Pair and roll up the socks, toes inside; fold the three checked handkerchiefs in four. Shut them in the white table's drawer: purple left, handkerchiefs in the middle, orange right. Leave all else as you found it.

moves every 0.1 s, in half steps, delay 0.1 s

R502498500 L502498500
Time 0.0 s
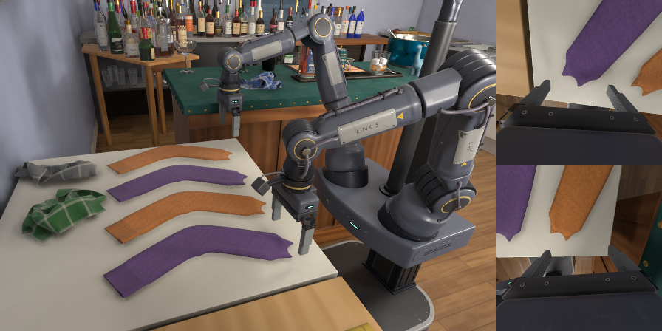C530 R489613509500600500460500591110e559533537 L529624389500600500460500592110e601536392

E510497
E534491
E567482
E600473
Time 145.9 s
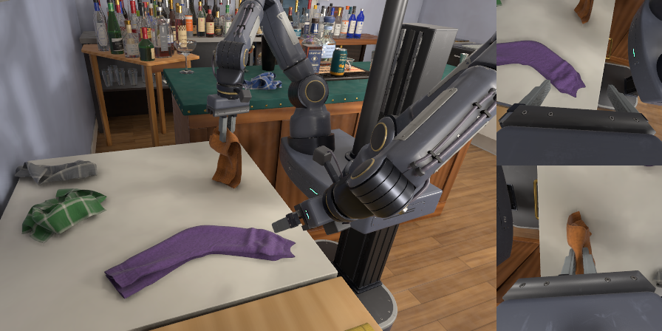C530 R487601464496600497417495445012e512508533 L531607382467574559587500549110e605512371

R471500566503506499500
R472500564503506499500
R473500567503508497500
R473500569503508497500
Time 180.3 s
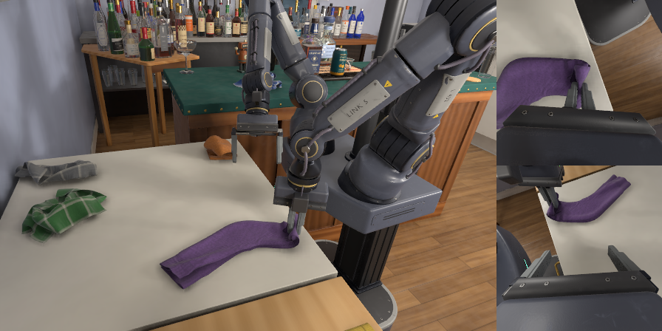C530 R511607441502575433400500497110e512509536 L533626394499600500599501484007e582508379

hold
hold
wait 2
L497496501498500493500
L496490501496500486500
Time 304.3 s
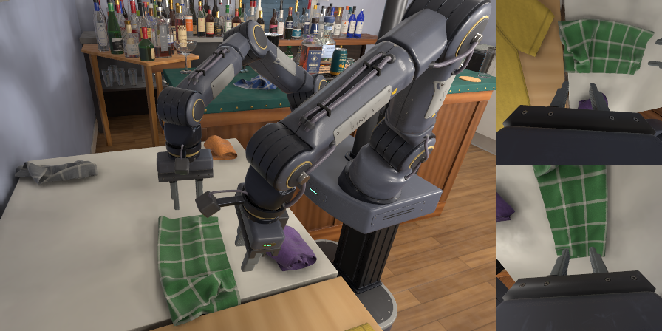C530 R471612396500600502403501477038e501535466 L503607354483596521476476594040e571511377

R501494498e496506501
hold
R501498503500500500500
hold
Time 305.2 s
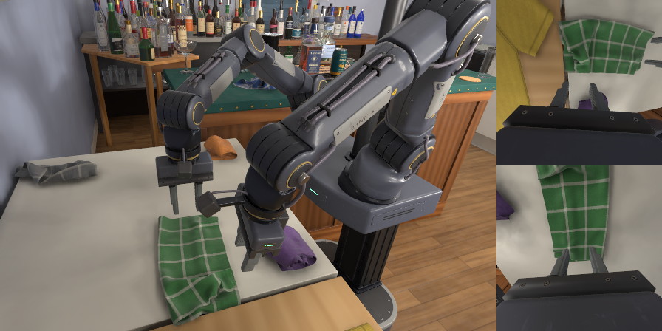C530 R471616394500600500404500472048e499538465 L503607354483596521476476594040e572511377

R504552493
R504550493
R504540495
R503528499
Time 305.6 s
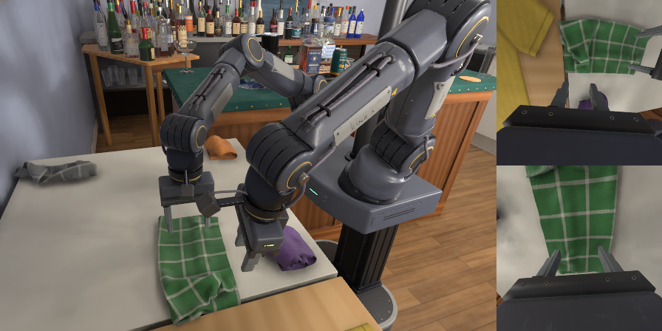C530 R472627392500600500404500472072e499543462 L503607354483596521476476594040e572511377

R502512501
hold
hold
R502504501
R502510501
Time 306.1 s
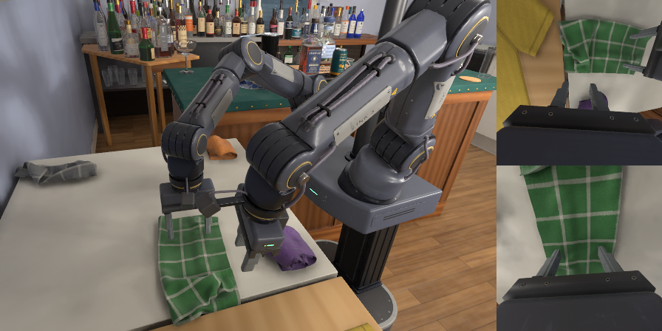C530 R472629392500600500404500472072e498544462 L503607354483596521476476594040e572511377

R501514503
R501512503
R501508503
hold
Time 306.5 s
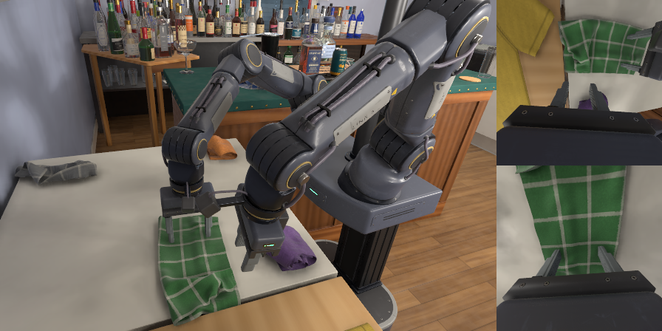C530 R472632392500600500404500472072e498546461 L503607354483596521476476594040e572511377

hold
hold
R499498510
R496498518
R493498527
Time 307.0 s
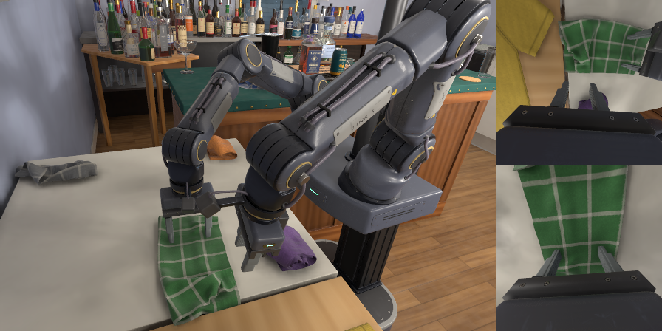C530 R472632393500600500404500472072e498545462 L503607354483596521476476594040e572511377

R491498533
R492498535
R493498534
R490498535
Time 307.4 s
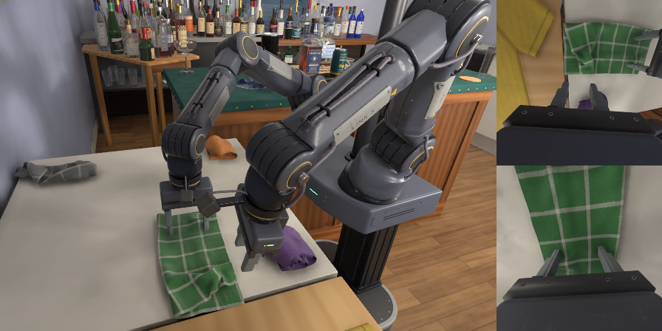C530 R470632400500600500404500472072e495541467 L503607354483596521476476594040e572511377

R490498537
R492500535
R492500535
R490498535
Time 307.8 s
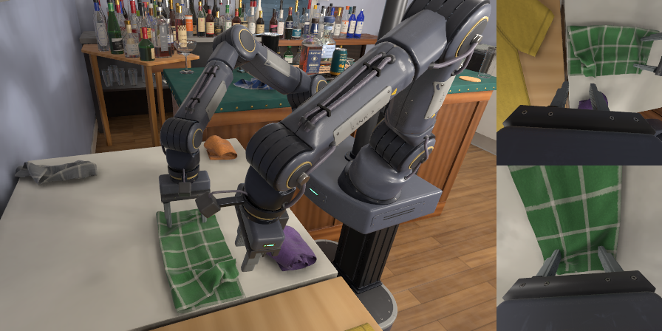C530 R468632406500600500404500472072e494538471 L503607354483596521476476594040e572511377

R490498537
R490500535
R493498534
R492498535
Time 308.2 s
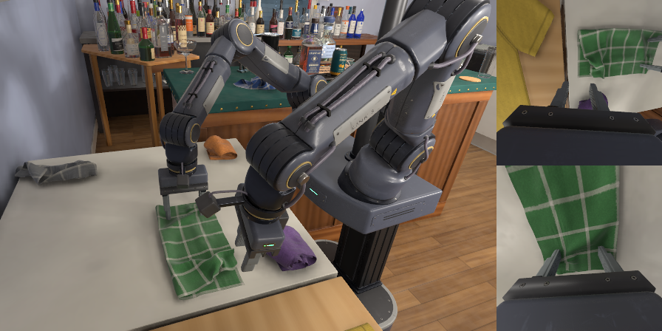C530 R466632414500600500404500472072e492535478 L503607354483596521476476594040e572511377

R490498535
R490500535
R492500535
R492498535
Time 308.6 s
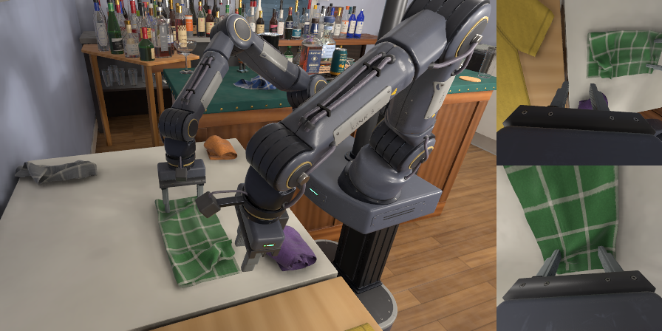C530 R464632421500600500404500473072e491532483 L503607354483596521476476594040e572511377

R490498535
R490498535
R493500534
R492500535
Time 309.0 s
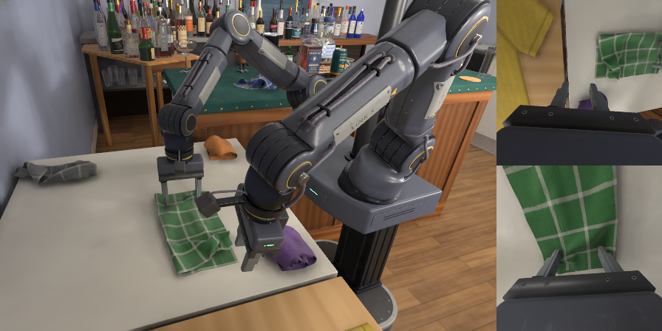C530 R462632428500600500404500472072e491531487 L503607354484596521476476594040e572511377

R490498535
R490498535
R491498533
R493500527
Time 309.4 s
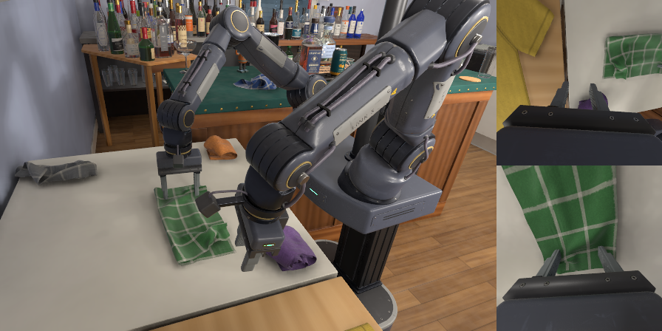C530 R459632436500600500404500472072e490528493 L503607354484596521476476594040e572511377

R496500520
R499498510
hold
hold
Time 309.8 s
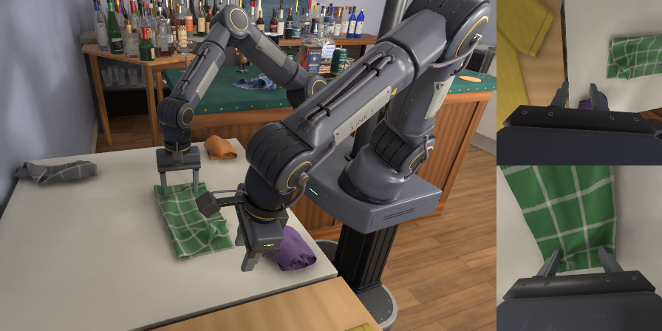C530 R459632438500600500404500472072e490528495 L503607354483596521476476594040e572511377

R502494501500500500497 L497498516496498501500
R501488503500500500495 L492498531492496504500
R499480502500500500495 L486498548487494506500
R502478501 L483498558485492506500
